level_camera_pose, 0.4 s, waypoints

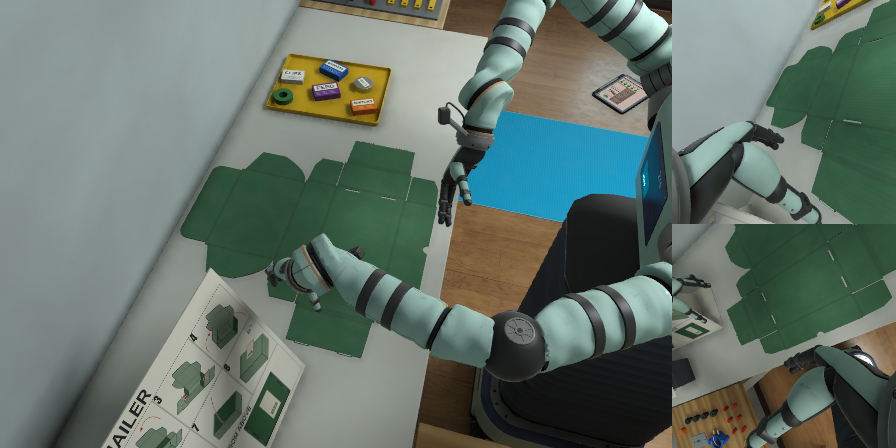R 214 773 608, -7 29 -95, -22 93 30, 81, tips 13 -10 103, 18 89 104, 3 90 105. L -65 887 508, 9 99 -8, 75 -12 -65, 81, tips 13 10 103, 18 -89 104, 3 -90 105. Base. Camera 1812, 1 80 60, 100 -1 0
R554693402493529405478593530081t500500500i500500500m500500500 L484722377509599492575488435081t500500500i500500500m500500500 B500500500

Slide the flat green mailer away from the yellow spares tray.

R521682416419484443522582447081 L484722377510599493575488435081
